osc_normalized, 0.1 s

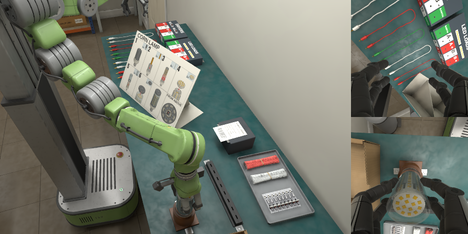R 421 -573 911, 1 -1 -100, -20 98 -1, 38, tips 19 -27 146, 18 27 145, -18 26 145, -18 -27 146. L 366 441 1038, 8 -7 -99, 92 -38 10, 80, tips 18 48 147, 18 -48 147, -18 -48 147, -18 48 147. Base. Camera 332 -939 1656, 12 68 -72, 98 -18 -1

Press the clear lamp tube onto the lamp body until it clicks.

[0.000, -0.002, -0.003, 0.000, 0.000, 0.000, 0.64, 0.000, 0.000, 0.000, 0.000, 0.000, 0.000, 0.000, 0.000, 0.000, 0.000, 0.000, 0.000, 0.000, 0.000, 0.000, 0.000, 0.000, 0.000, -0.27, 0.000, 0.000, 0.000, 0.000, 0.000, 0.000, 0.000, 0.000, 0.000, 0.000, 0.000, 0.000, 0.000, 0.000, 0.000]
